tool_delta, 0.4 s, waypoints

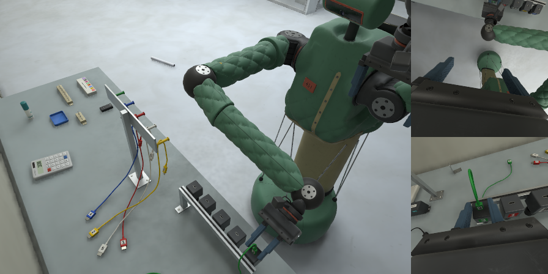R 142 758 343, -69 50 -53, -61 0 79, 36. L 358 352 460, 0 100 0, -59 0 80, 110. Base. Camera 901, 0 70 72, 100 -1 0

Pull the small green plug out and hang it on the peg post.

R501501500499500500472 L500500500500500500500 B500500500
